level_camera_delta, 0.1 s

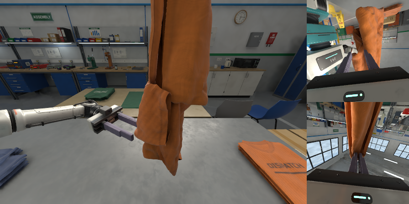R 59 -277 242, -90 -17 40, -40 0 -92, 6. L -60 244 266, 87 4 -49, 49 0 87, 49. Base. Head 0 27. Camera 560, 0 45 89, 100 0 0

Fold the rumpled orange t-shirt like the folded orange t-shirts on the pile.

R500499500500500500501 L506501497 B500500500
